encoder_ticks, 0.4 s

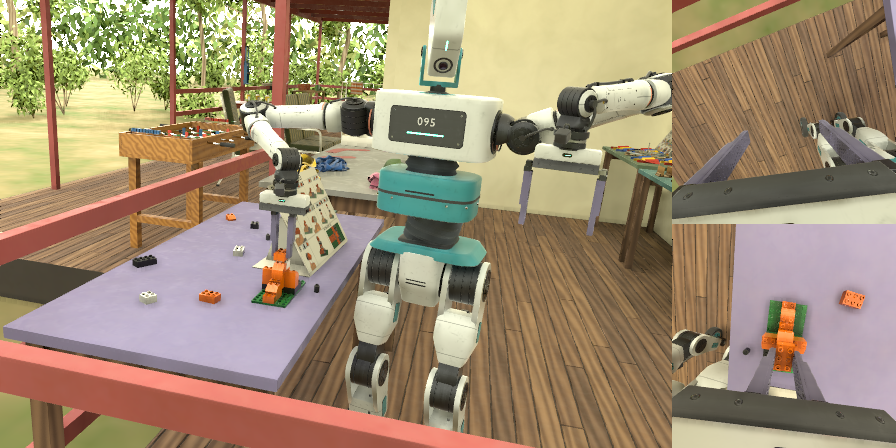R joints 71 80 -94 131 -108 76 43, 309 -322 117, 0 -1 -100, 19 -98 1, 30. L joints -3 114 12 124 114 -83 36, 329 362 326, 0 0 -100, 0 -100 0, 128. Torso joints 399. Base. Camera 1623 412 618, -88 -39 -26, -42 91 7
2854,2953,982,3536,818,2908,2532,30,2012,3343,2184,3462,3349,1099,2458,128,399,0,0,2048

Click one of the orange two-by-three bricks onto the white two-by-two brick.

2850,2951,980,3531,819,2901,2523,0,2012,3342,2184,3462,3349,1099,2458,128,399,0,0,2048
